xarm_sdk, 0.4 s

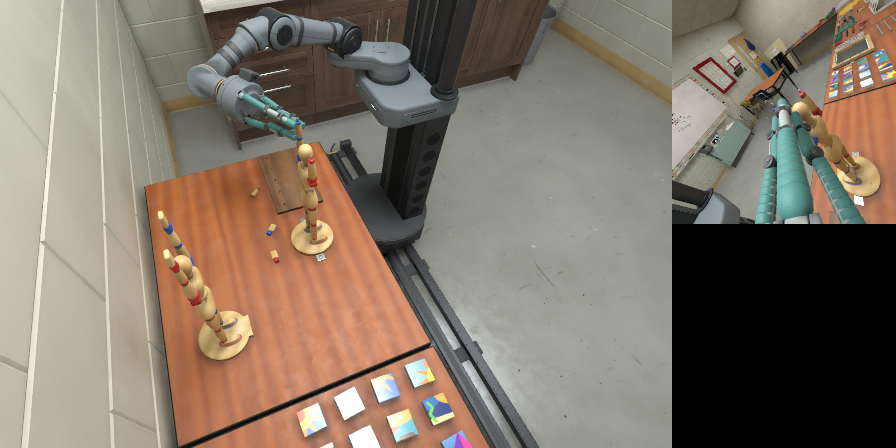R 498 373 374, -51 86 -1, 86 51 5, 21. Base. Camera 666 1048 920, -23 -56 -79, -93 37 0
arm.set_servo_cartesian([498.0, 372.9, 373.9, 99.4, -86.9, -158.4])
arm.set_gripper_position(141)
base.move(0.0, 0.0, 0.0)

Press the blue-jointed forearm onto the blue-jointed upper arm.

arm.set_servo_cartesian([498.0, 373.0, 365.5, 115.1, -86.8, -174.0])
arm.set_gripper_position(0)
